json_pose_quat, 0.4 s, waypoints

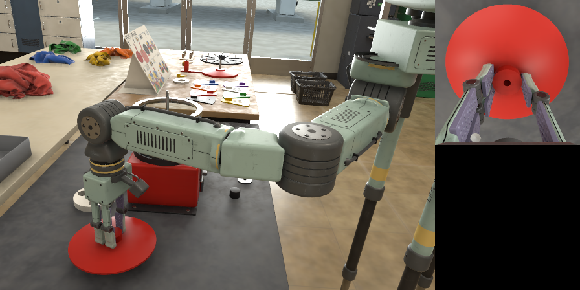R 782 191 64, 0 0 -100, -37 -93 0, 36. Base. Camera 568 794 554, 1 -91 -42, -100 -4 6
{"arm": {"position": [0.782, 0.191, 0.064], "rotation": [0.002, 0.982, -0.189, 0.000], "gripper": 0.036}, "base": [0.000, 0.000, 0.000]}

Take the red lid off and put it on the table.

{"arm": {"position": [0.781, 0.192, 0.042], "rotation": [0.001, 0.982, -0.190, 0.001], "gripper": 0.027}}
